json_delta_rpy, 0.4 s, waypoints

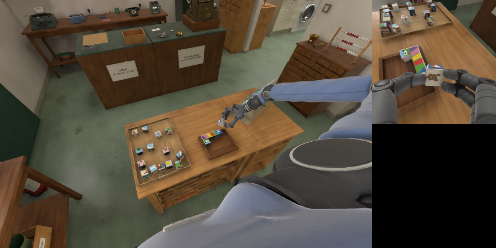R 622 -613 134, 34 55 -76, 85 -53 0, 32, tips 0 -27 159, 15 27 160, -15 27 159. Base. Head -28 50. Camera 121 -48 959, 57 -30 -77, -47 -88 -1

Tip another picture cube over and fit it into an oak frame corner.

{"arm": {"position": {"x": -16.9, "y": -43.1, "z": -4.1}, "rotation": {"roll": 13.6, "pitch": -9.0, "yaw": -17.9}, "grip": 0.11, "thumb": {"thumb_x": 0.0, "thumb_y": 5.0, "thumb_z": -3.2}, "index": {"index_x": 0.0, "index_y": -3.7, "index_z": -1.6}, "middle": {"middle_x": 0.0, "middle_y": -5.5, "middle_z": -2.3}}, "head": {"pan": 0.1, "tilt": 0.0}}
